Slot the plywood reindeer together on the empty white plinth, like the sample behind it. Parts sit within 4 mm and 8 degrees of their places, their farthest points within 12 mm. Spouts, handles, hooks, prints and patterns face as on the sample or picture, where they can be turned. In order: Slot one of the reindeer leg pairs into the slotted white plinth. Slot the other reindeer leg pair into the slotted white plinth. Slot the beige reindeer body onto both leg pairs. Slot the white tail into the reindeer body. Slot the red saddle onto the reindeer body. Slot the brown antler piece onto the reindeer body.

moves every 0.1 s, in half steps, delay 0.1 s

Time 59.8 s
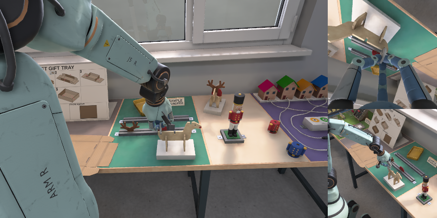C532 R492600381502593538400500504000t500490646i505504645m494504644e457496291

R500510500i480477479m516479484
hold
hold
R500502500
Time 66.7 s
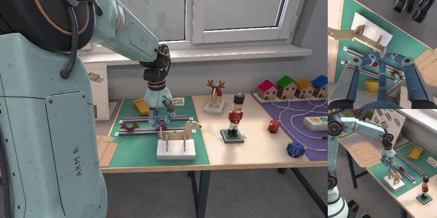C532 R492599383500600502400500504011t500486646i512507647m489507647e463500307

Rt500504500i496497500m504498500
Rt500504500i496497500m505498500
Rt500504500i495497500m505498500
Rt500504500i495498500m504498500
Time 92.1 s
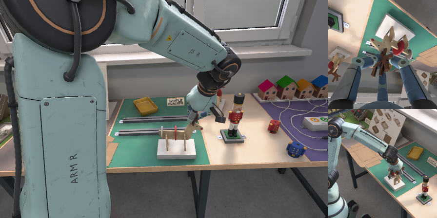C532 R523592380483591539402481500000t500489646i504504644m495504646e471500307

R497508500
hold
hold
R497506500
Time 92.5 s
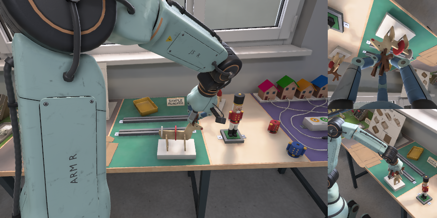C532 R523592380483590539402481501000t500489646i504504644m494504646e471500307

R497502500
R496502499506500500500
R497504497510500498500
R498504496510502498500
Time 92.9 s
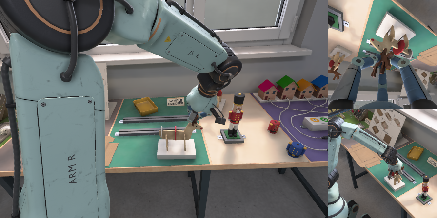C532 R523592380483589541402481500000t500489646i504504644m495504646e470500307

R497504497511502497500
R497504497511500497500
R496504496513500498500
R497504497513502498500
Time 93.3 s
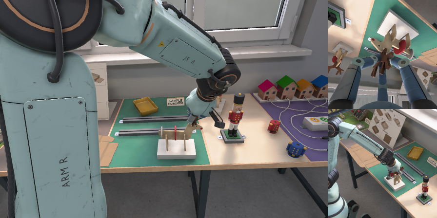C532 R523592379486586550401484499000t500489646i504504644m495504646e467499304

R497504497511502497500
hold
R499502499503500500500
hold
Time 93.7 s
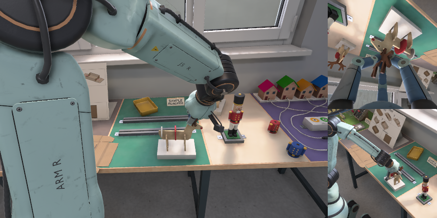C532 R523592379488583554401486499000t500489646i504504644m495504646e466498303

R499502501
hold
hold
hold
R499502501496500499500
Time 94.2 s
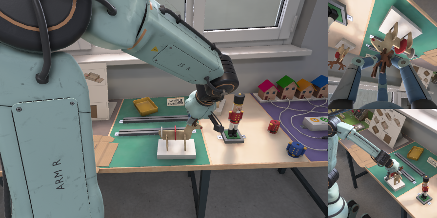C532 R523592379488583554401486499000t500489646i504504644m495504646e466498303

R499502501490500499500
R499502504487500499500
R499502504487500499500
R499502504486498501500
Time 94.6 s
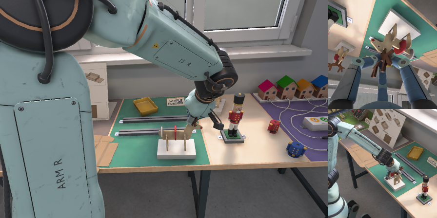C532 R523592379488586549401487500000t500489646i504504644m495504646e466498303

R499502504486498501500
R499502504487498499500
R499502504487500499500
R500504503
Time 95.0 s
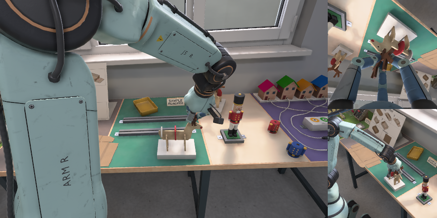C532 R522592380488591541401487500000t500489646i504504645m495504646e467499305

R499508501497500500500
hold
hold
hold
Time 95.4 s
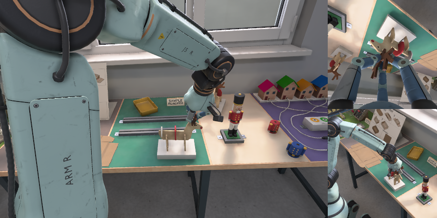C532 R522592380488592538401487501000t500489646i504504645m495504646e468499305

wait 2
R499510501497500500500
R499512501
R497514503496500502500
R497514503493500502500
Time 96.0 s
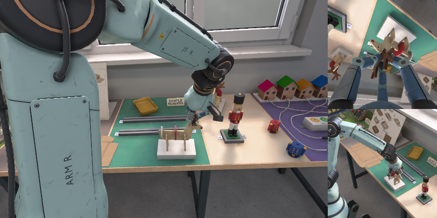C532 R522592380489592537401488501000t500489646i504504644m495504646e468499306

R497514503493498502500
R496514502493498502500
R496516502
R497516503496500502500
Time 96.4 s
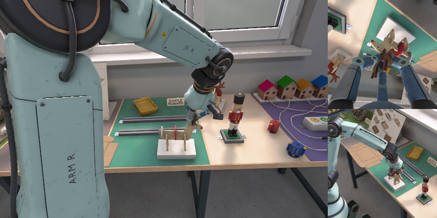C532 R522593381488594533401487500000t500490646i504504644m495504646e469500307

hold
hold
hold
hold
hold
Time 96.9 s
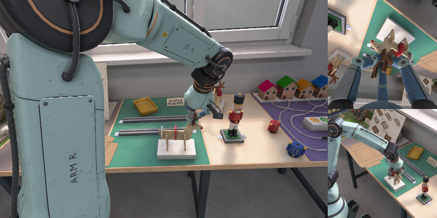C532 R522593381488594532401487501000t500490646i504504644m495504646e470500307

R496516499
R496518499501500501500
R496520499504500501500
R496520499504502501500
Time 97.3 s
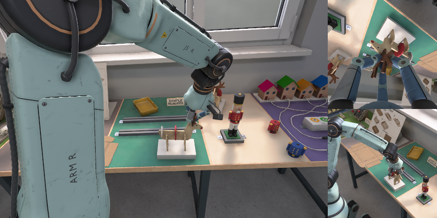C532 R522594381489593534401488501000t500490646i504504644m494504646e469500307

R496518499503500503500
R496518499503500503500
hold
hold
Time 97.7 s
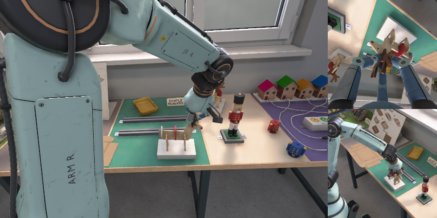C532 R522594380488592537401487501000t500490646i504504644m494504646e469500306

hold
R497514500
hold
hold
R496516502499500499500
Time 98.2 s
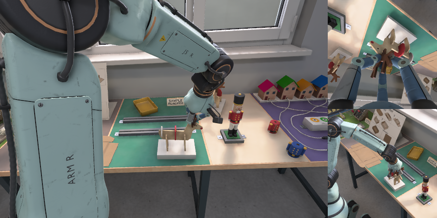C532 R522594380488592537401487501000t500490646i504504644m494504646e469500306

R496518502
R494518500499500499500
R494520500497500497500
hold
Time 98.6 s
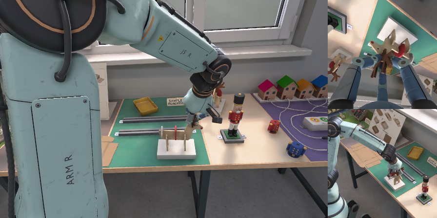C532 R522595380492593537400491501000t500490645i504505644m494504646e468499306

hold
R494516500
R496514499
R497510500
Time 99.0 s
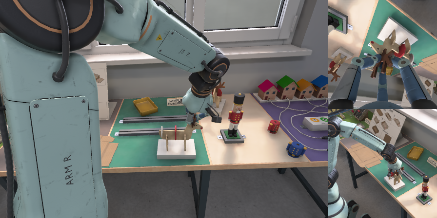C532 R522594380492593536400491501000t500490645i504505644m494504646e468499305

R497508500
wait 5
R497504500t500514493i485490489m516490488
R497502500t500499500i499500500m501500500
Rt500498500i502501500m498501500
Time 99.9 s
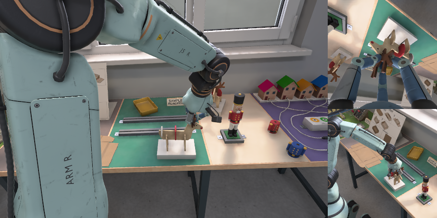C532 R522594380491593536400490501000t500489646i504505644m494504646e468499305

Rt500496500i503502500m497502500
Rt500495500i506502500m494503500
Rt500494500i507502501m494503500
Rt500493501
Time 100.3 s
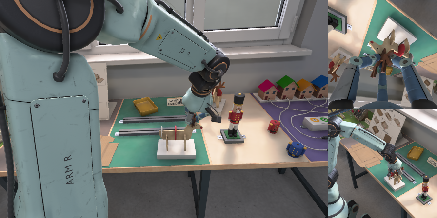C532 R522594380491593536400490501008t500486646i508507645m491506646e468499305

Rt500494501i504501501m497501500
R500498500t500495502
R500496503497500500500
R500492503490500499500
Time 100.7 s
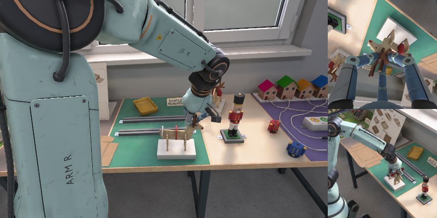C532 R522594380491593536401490501019t500480646i514508646m486508646e468499305

R500490503484500497500t500504500
R501490501481500494500
R501490501478500494500t500504499
R501488501478500494500
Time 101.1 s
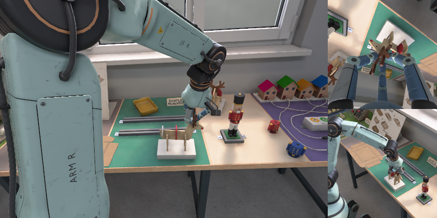C532 R522592381493596526400492502019t500481647i514508646m486508646e468500307

R500490503478498494500
R500490503478498494500
R500490503478500494500
R500492503483500495500
